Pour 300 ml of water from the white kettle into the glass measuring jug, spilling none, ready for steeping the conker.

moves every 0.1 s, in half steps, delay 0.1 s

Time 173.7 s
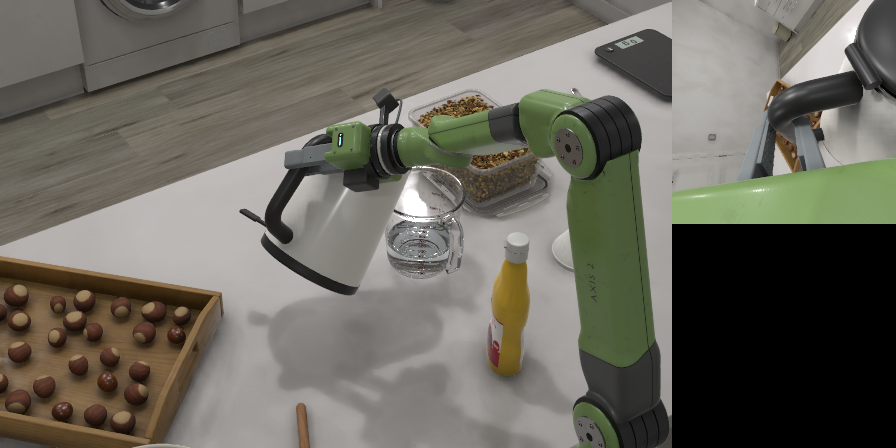C539 R479719547417542536555568548022

R447514510524482476500
R446518517524482476500
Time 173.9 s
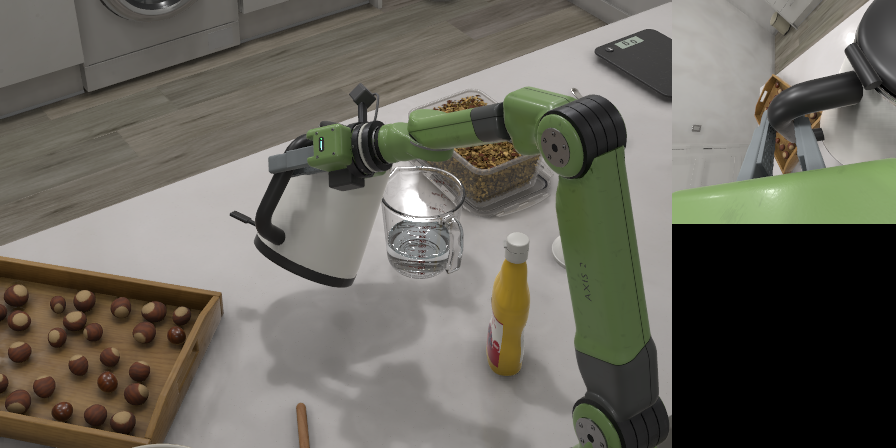C539 R475720548418545534557562554022

R442520519525484478500
R438526530527486477500
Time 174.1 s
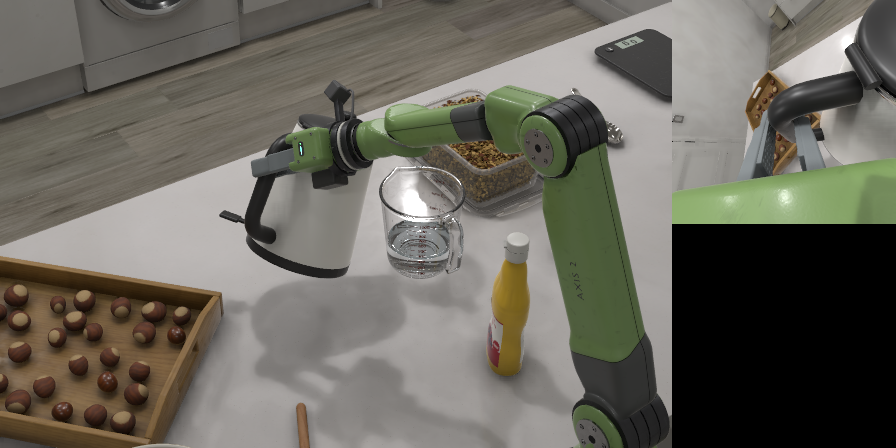C539 R468723550420550533558551564022

R431528537529488477500
R427534548529488479500
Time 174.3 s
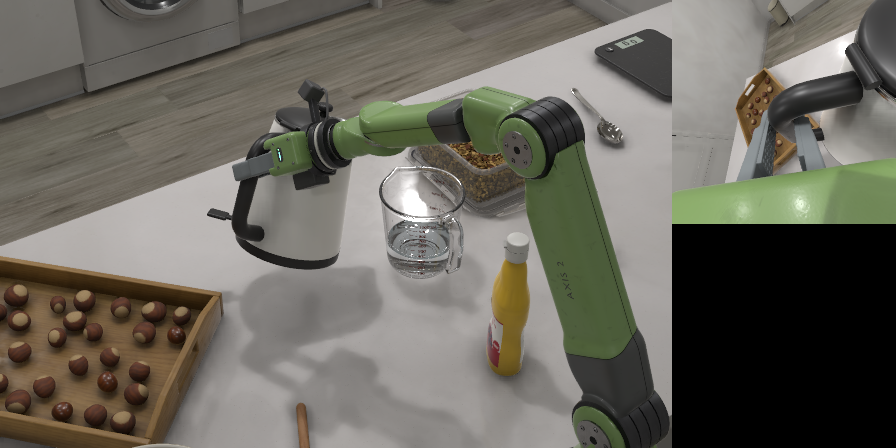C539 R462727553422553533558541571022

R423538553527490481500
R426542558526492484500
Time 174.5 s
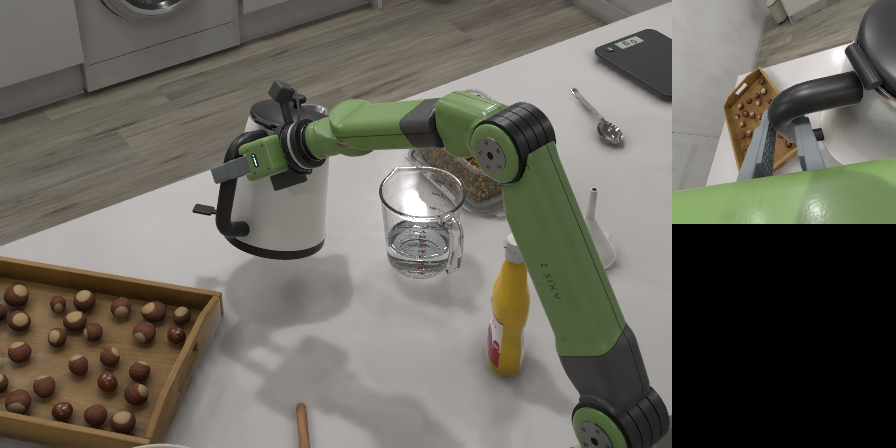C539 R454731558424555534556531577022

R432544557524496484500
R437550561522498486500
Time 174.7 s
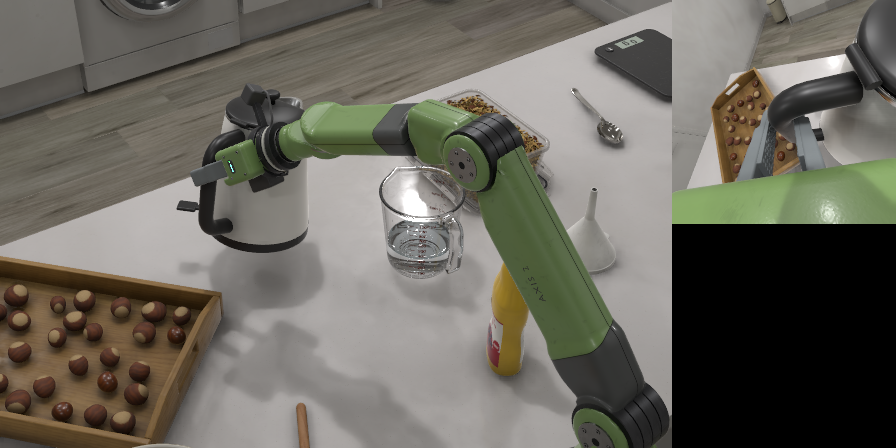C539 R446735564425556536555523580022

R440556558520500489500
R454556552517502491500
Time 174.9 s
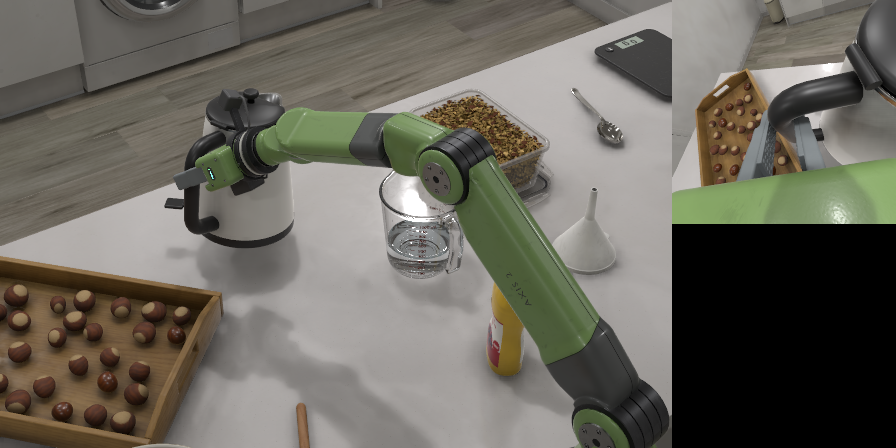C539 R441740568427557538555517581022

R464552542515506492500
R477542532511506492500
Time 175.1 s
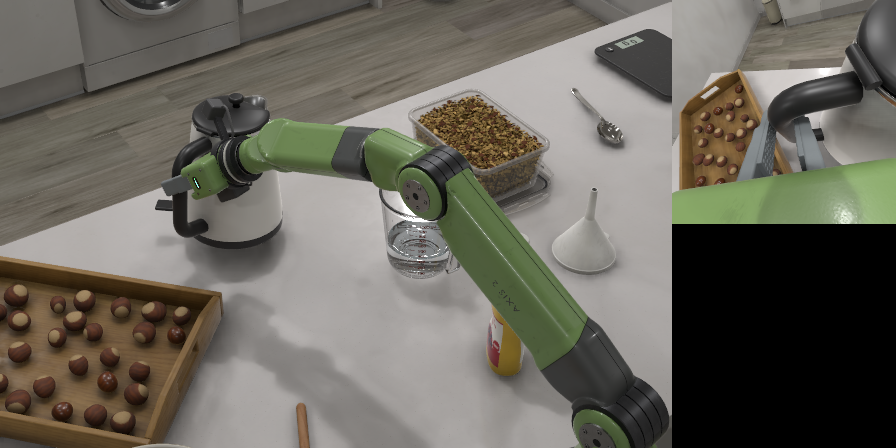C539 R435748574428557541556512582022

R485534523509504494500
R494526515
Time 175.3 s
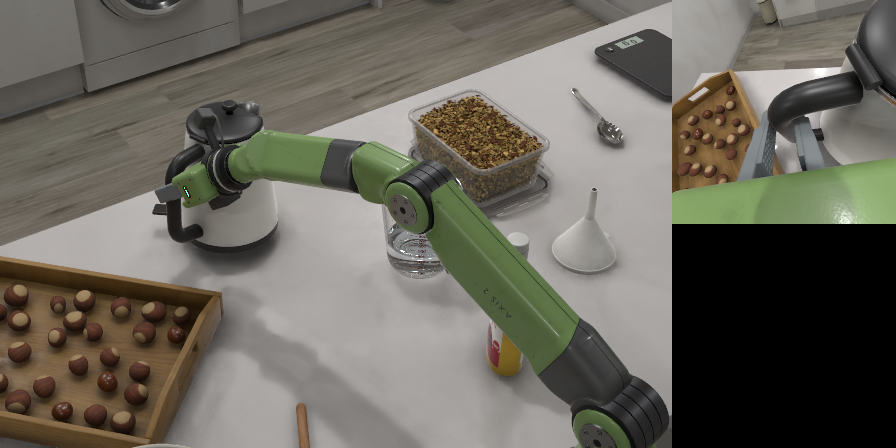C539 R433751576430557543558510581022

R501524506
R504512501506502497500
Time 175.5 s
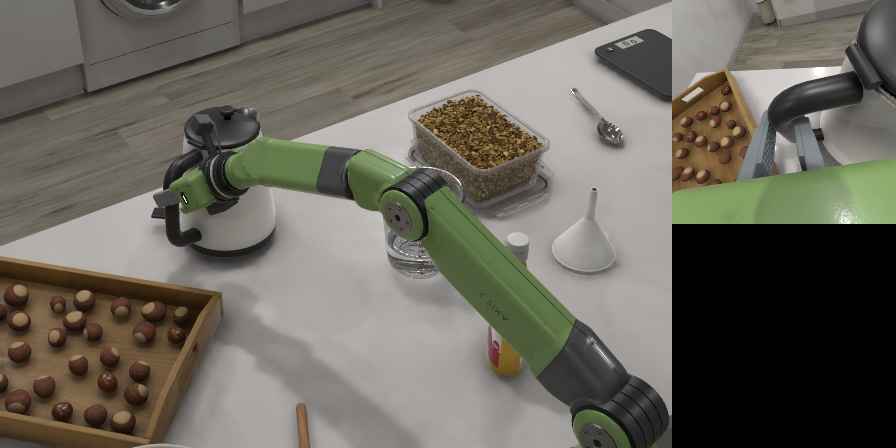C539 R431756578430557543558509581022

R506506501507502495500
hold
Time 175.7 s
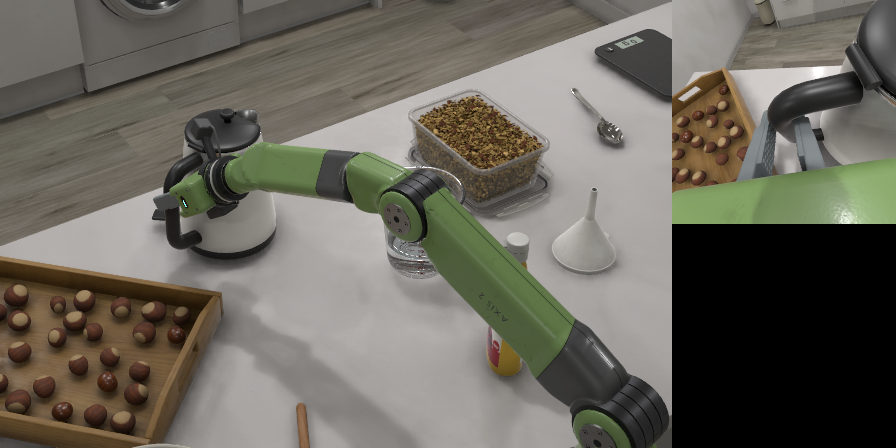C539 R431756578431557544558508581022

R502500500
hold
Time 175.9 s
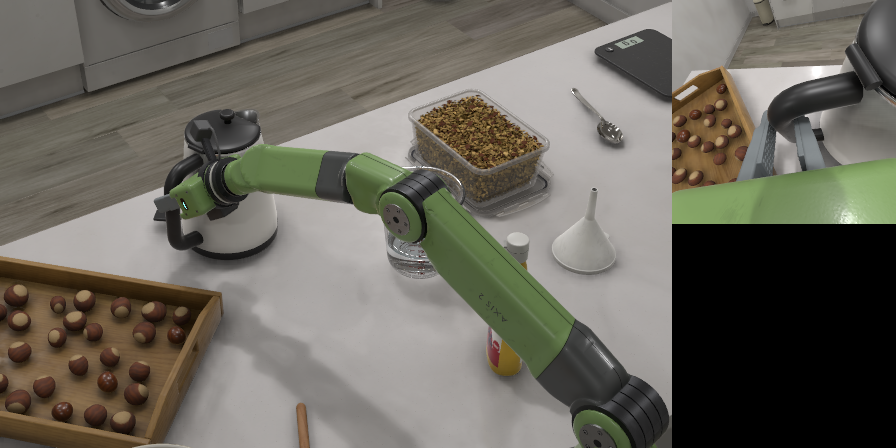C539 R432757578431557545558507581022

hold
hold
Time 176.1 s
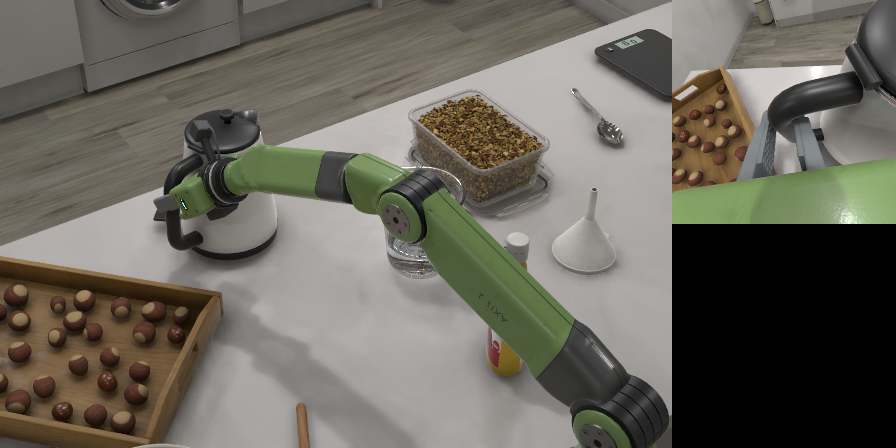C539 R432757578431557545559507581022

R502502502502500498526
hold
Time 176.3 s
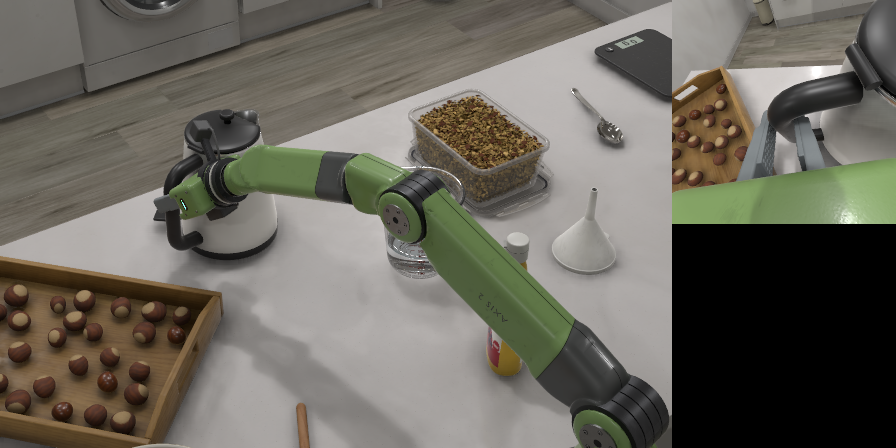C539 R432757578431557545559507581022

hold
hold
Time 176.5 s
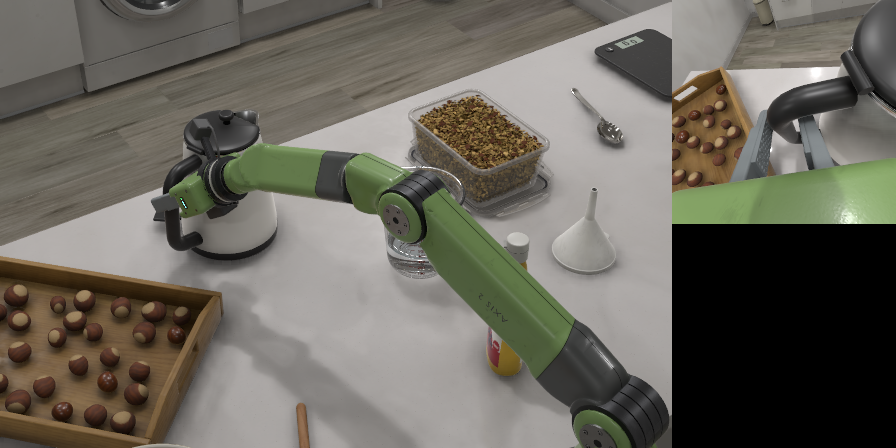C539 R432757578432557546559506581030

hold
hold
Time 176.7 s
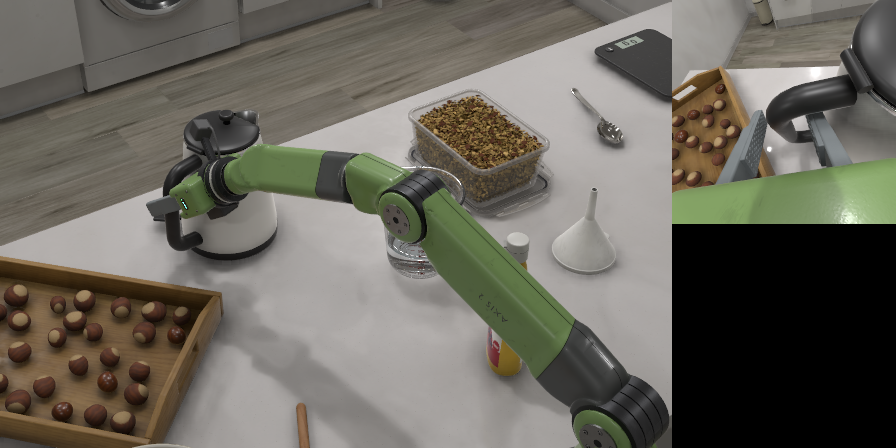C539 R432757578432557546559505581048

R502500498
R507496495
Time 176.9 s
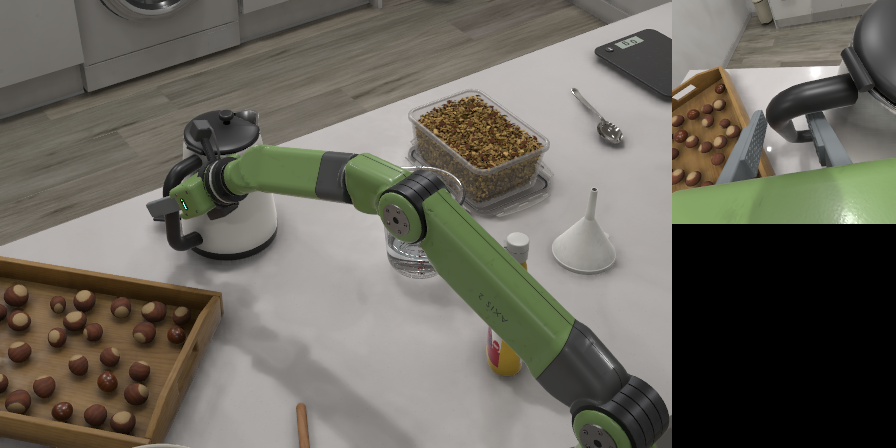C539 R432757578432557546559505581048

R517486489
R527478481
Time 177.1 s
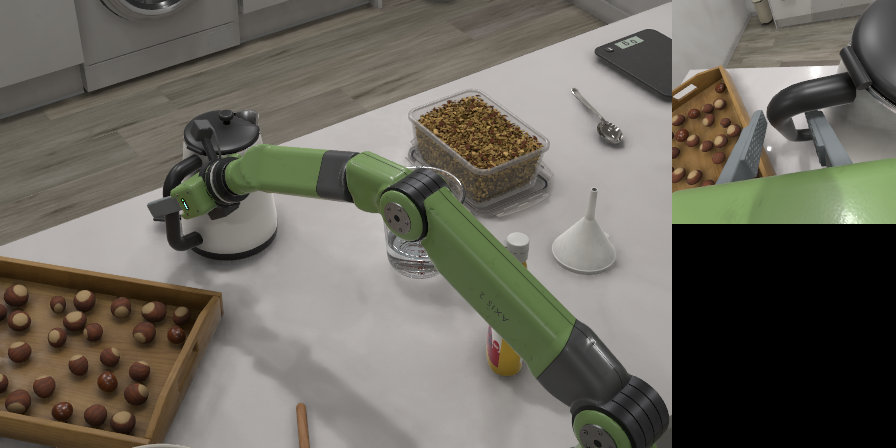C539 R433756578432557546559505581048

R535464476
R540452473
